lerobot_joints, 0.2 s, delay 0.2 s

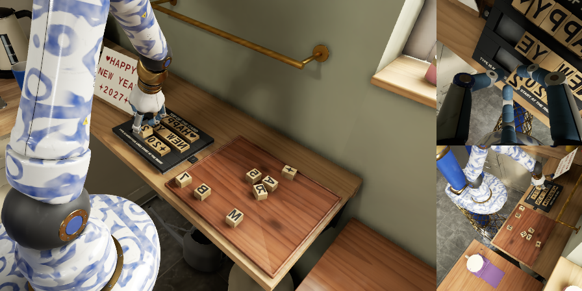R joints -15 22 16 119 23 33 98, 397 276 71, -2 35 -94, 4 -94 -35, 25, tips 0 -17 145, 21 10 146, -20 9 146. Torso joints 583. Base. Camera 20 -359 605, 57 51 -65, 69 -72 4
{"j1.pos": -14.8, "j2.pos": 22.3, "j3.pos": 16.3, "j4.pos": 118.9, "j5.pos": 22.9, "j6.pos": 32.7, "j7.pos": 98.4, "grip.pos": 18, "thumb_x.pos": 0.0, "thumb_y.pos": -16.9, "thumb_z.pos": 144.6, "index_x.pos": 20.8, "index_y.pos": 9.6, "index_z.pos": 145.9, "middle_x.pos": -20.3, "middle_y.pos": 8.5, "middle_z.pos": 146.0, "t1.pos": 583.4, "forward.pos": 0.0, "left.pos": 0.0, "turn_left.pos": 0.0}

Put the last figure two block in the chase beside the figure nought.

{"j1.pos": -15.0, "j2.pos": 23.6, "j3.pos": 16.4, "j4.pos": 119.0, "j5.pos": 23.1, "j6.pos": 31.4, "j7.pos": 98.0, "grip.pos": 8, "thumb_x.pos": 0.0, "thumb_y.pos": -16.8, "thumb_z.pos": 144.6, "index_x.pos": 13.9, "index_y.pos": 8.2, "index_z.pos": 143.7, "middle_x.pos": -13.7, "middle_y.pos": 7.7, "middle_z.pos": 143.7, "t1.pos": 583.4, "forward.pos": 0.0, "left.pos": 0.0, "turn_left.pos": 0.0}
